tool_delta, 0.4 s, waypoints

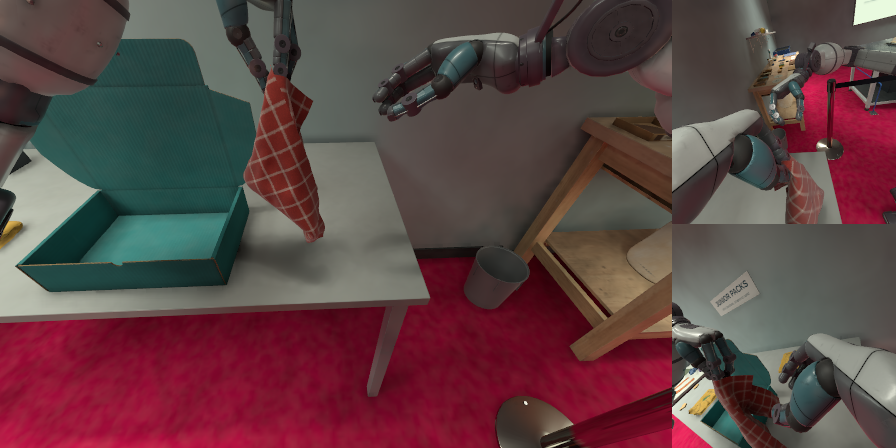R 88 135 432, -84 52 -17, -19 1 98, 36, tips 21 30 153, 30 86 154, 6 86 154. L -92 100 421, 13 95 -28, -92 1 -39, 0, tips 18 -52 153, 31 -64 155, 7 -61 153. Base. Head -5 42. Camera 490, 0 67 74, 100 0 0

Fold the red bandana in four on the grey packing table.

R516505505498505501499t500500500i500500500m500499500 L500497498492499521500t506472488i498522490m500507496 B500500500 E499499
